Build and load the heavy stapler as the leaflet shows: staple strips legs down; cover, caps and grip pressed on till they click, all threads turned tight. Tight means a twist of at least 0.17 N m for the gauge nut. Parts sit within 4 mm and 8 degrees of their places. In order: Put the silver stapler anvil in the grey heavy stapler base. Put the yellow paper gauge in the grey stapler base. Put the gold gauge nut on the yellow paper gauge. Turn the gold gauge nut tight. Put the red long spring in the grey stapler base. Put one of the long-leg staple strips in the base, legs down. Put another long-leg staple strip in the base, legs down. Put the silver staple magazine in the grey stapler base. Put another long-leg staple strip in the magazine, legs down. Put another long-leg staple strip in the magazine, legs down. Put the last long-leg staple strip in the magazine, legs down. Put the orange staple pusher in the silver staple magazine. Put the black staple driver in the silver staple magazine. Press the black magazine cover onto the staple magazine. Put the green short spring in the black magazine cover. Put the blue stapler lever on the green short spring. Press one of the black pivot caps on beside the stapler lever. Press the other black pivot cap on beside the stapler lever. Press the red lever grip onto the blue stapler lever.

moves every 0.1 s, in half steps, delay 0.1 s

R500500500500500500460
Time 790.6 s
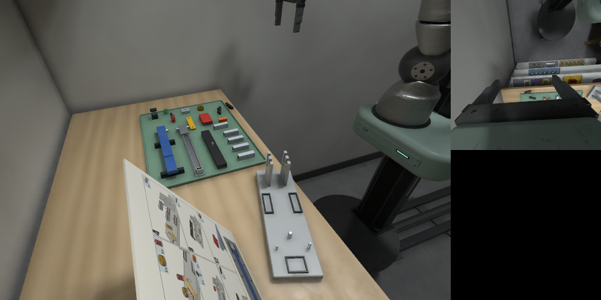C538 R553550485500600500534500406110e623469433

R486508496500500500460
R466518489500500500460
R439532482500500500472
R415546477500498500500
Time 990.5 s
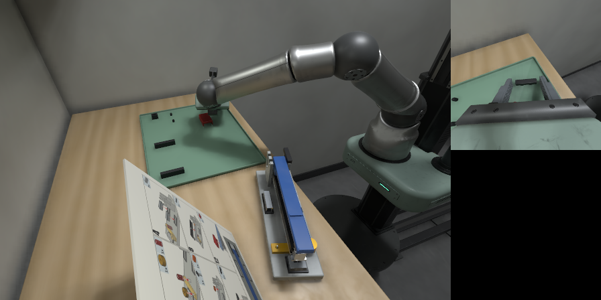C538 R487610459501561579600500499058e568543387

R501494502474544503500
R503496501472550507500
R503496501471552510500
R503496501470552512500
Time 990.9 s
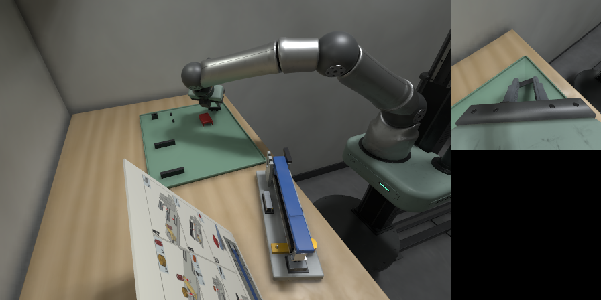C538 R488607459521574564595501468029e561546398

R503496501472554516500
R504496502474554519500
R505498502475552521500
R507498501479552524500
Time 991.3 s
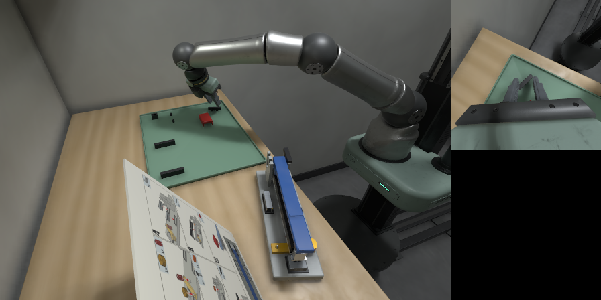C538 R488607459531588536574501433029e556549412

R504500500482554524500e515476522
R504500500484554528500
R505502502486552528500
R505502502489552529500
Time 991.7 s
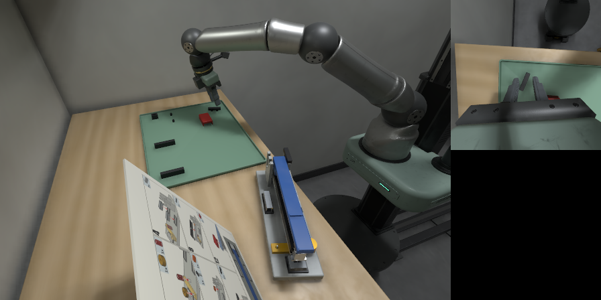C538 R489607459523597511541500409029e559543418

R503502501494546526500
R503502498497538523500
R502506499498528517500
R501508502499516510500
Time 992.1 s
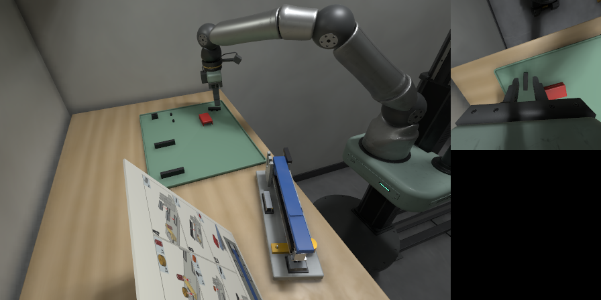C538 R490607459503600500505500400029e567533416

R501506502500506504500
hold
R500500500
hold
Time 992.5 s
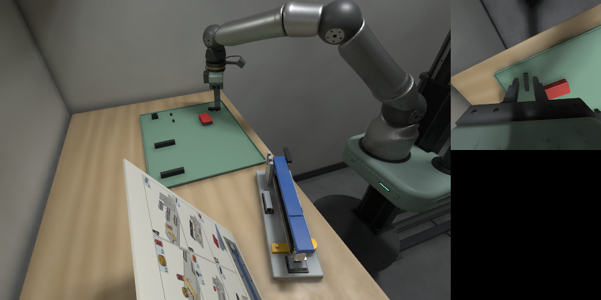C538 R491608459499600500500500400029e568532416

hold
hold
R502514499
R501526497e491510492
R499528498
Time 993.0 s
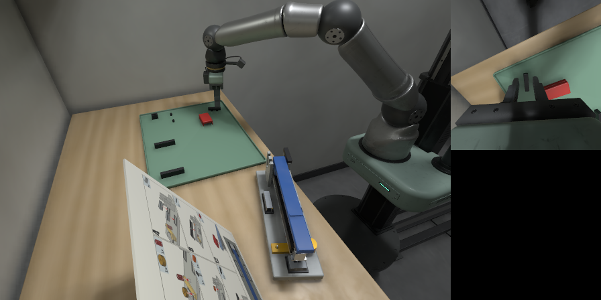C538 R491609459500600500500500400029e568533416

R500520500
R501510502
hold
hold
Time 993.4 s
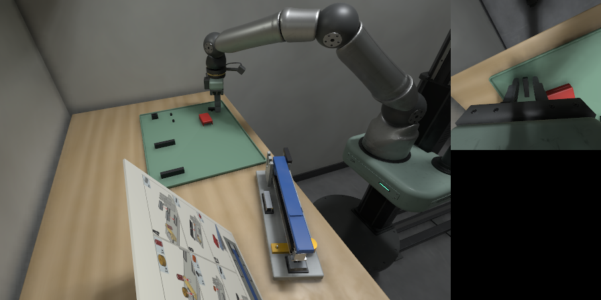C538 R491614459500600500500500400029e567534415

R500500500500500500471
hold
hold
hold
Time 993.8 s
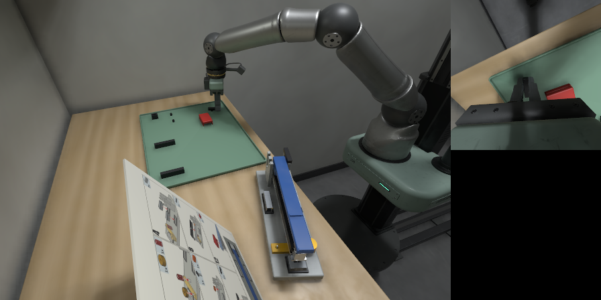C538 R491614459500600500500500400010e567534415

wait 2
R500488500
R499472498500496500500
R501446497500486500500
R502424492500474500500
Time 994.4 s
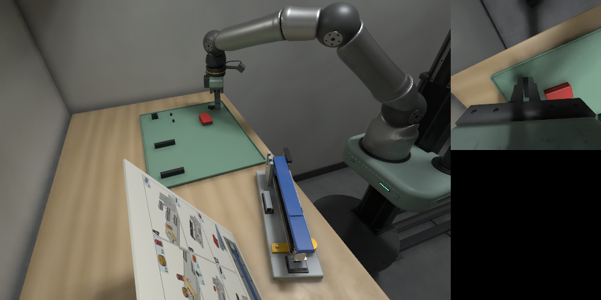C538 R491611459500600500501500400010e567533415

R509408476500462500500
R516406456499456498500
R526432425499454498500
R536468401500454500500e559458457
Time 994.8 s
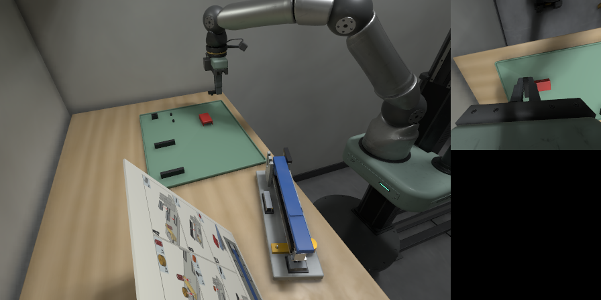C538 R493592454500600500527500404010e574526415

R540490388500452500500
R541498387500454500500
R541500387500454500500
R541498387500452500500
